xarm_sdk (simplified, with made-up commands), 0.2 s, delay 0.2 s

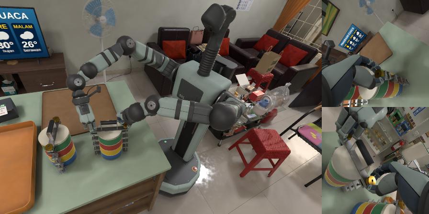R 604 -160 215, -1 -1 -100, 24 97 -1, 20, tips 12 23 104, 20 56 105, 5 56 105, -9 34 52. L 477 -82 214, 0 0 -100, 7 100 0, 20, tips 14 -23 104, 20 -55 106, 5 -56 105, -8 -34 52. Base. Camera 775 330 810, -59 -45 -67, -71 69 15
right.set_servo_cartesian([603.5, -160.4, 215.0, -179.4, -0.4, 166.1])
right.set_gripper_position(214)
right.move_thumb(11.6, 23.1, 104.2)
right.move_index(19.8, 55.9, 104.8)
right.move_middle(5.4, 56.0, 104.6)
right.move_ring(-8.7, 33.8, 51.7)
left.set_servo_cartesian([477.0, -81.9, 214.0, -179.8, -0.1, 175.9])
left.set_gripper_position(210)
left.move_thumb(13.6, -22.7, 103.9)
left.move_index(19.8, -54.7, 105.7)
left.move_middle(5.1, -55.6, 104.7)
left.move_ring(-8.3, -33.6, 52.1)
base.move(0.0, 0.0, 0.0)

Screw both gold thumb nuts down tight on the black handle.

right.set_servo_cartesian([601.6, -159.7, 214.9, -179.3, 0.1, 122.4])
right.set_gripper_position(45)
right.move_thumb(14.4, 38.6, 100.0)
right.move_index(18.9, 50.7, 103.8)
right.move_middle(5.4, 51.0, 102.5)
right.move_ring(-8.7, 34.7, 49.0)
left.set_servo_cartesian([478.7, -83.7, 214.0, -179.8, 0.2, 132.0])
left.set_gripper_position(44)
left.move_thumb(13.0, -34.0, 100.8)
left.move_index(18.7, -47.5, 103.3)
left.move_middle(5.1, -52.3, 103.7)
left.move_ring(-8.3, -33.6, 49.2)
